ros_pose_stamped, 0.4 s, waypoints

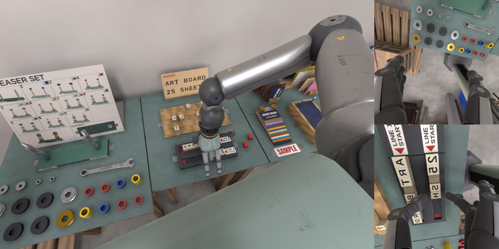R 353 -212 872, -8 1 -100, -98 16 8, 36, tips 0 -28 145, 23 87 141, 0 25 146, -23 86 141. L 347 444 1177, 0 0 -100, 0 -100 0, 126, tips 0 76 145, 23 -74 147, 0 -74 147, -23 -74 147. Base. Head -23 56. Camera 119 -27 1510, 51 -22 -83, -39 -92 0
right_pose: {position: {x: 0.3533, y: -0.2120, z: 0.8720}, orientation: {x: 0.646, y: -0.762, z: -0.030, w: 0.028}}
right_gripper: {position: 0.0359}
right_thumb: {thumb_x: 0.0000, thumb_y: -0.0283, thumb_z: 0.1446}
right_index: {index_x: 0.0230, index_y: 0.0870, index_z: 0.1408}
right_middle: {middle_x: 0.0000, middle_y: 0.0253, middle_z: 0.1463}
right_ring: {ring_x: -0.0230, ring_y: 0.0864, ring_z: 0.1409}
left_pose: {position: {x: 0.3472, y: 0.4439, z: 1.1767}, orientation: {x: 1.000, y: -0.001, z: -0.002, w: 0.001}}
left_gripper: {position: 0.1261}
left_thumb: {thumb_x: 0.0000, thumb_y: 0.0757, thumb_z: 0.1449}
left_index: {index_x: 0.0230, index_y: -0.0741, index_z: 0.1465}
left_middle: {middle_x: 0.0000, middle_y: -0.0741, middle_z: 0.1465}
left_ring: {ring_x: -0.0230, ring_y: -0.0741, ring_z: 0.1465}
base: {forward: 0.0000, left: 0.0000, turn_left: 0.000}
head: {pan: -0.402, tilt: 0.978}

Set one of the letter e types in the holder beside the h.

right_pose: {position: {x: 0.4851, y: -0.2703, z: 0.8833}, orientation: {x: 0.646, y: -0.763, z: -0.029, w: 0.028}}
right_gripper: {position: 0.0437}
right_thumb: {thumb_x: 0.0000, thumb_y: -0.0318, thumb_z: 0.1446}
right_index: {index_x: 0.0230, index_y: 0.1024, index_z: 0.1294}
right_middle: {middle_x: 0.0000, middle_y: 0.0295, middle_z: 0.1463}
right_ring: {ring_x: -0.0230, ring_y: 0.1025, ring_z: 0.1292}
left_pose: {position: {x: 0.3472, y: 0.4440, z: 1.1766}, orientation: {x: 1.000, y: -0.001, z: -0.001, w: 0.001}}
base: {forward: -0.0001, left: -0.0001, turn_left: 0.000}
head: {pan: -0.400, tilt: 0.977}
